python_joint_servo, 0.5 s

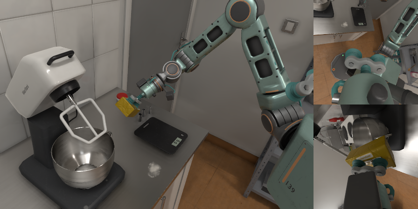R joints 157 27 -42 118 -50 1 18, 531 -448 283, 80 30 -52, -38 -43 -82, 0. L joints 144 26 106 95 57 -57 146, 314 -30 615, -6 -68 -73, -89 -29 35, 40. Torso joints 769. Camera 645 247 785, -24 -78 -57, -97 21 12
right.servo_j([2.746, 0.465, -0.725, 2.060, -0.869, 0.020, 0.313])
right.gripper.move(0.000)
left.servo_j([2.509, 0.451, 1.844, 1.666, 0.988, -0.991, 2.540])
left.gripper.move(0.040)
torso.move(0.769)

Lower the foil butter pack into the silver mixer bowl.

right.servo_j([2.676, 0.428, -0.626, 1.983, -0.817, 0.082, 0.384])
left.servo_j([2.507, 0.455, 1.843, 1.667, 0.988, -0.992, 2.538])
